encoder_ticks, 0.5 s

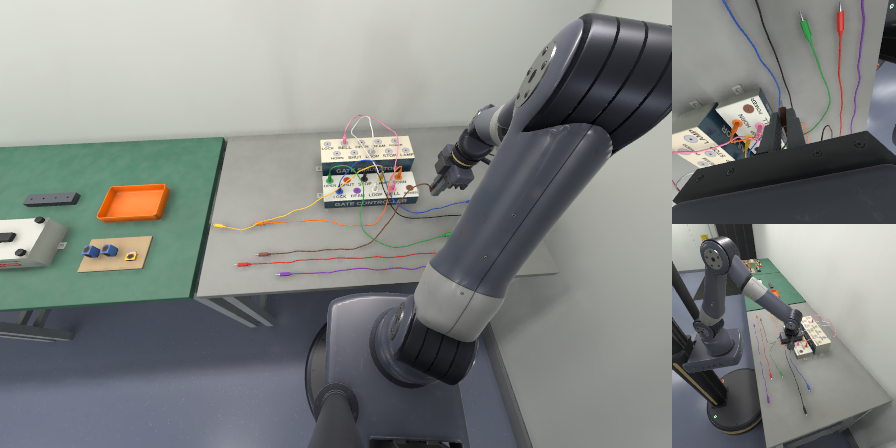R joints 22 36 92 12 58 -123, 466 -117 152, -1 20 -98, -100 -7 -1, 10. Torso joints 531. Base. Camera 7 155 740, 50 1 -87, 3 -100 0
2294,2456,3090,2189,2705,652,10,531,0,0,2048

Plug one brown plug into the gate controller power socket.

2326,2559,2894,2382,2947,581,0,531,0,0,2048
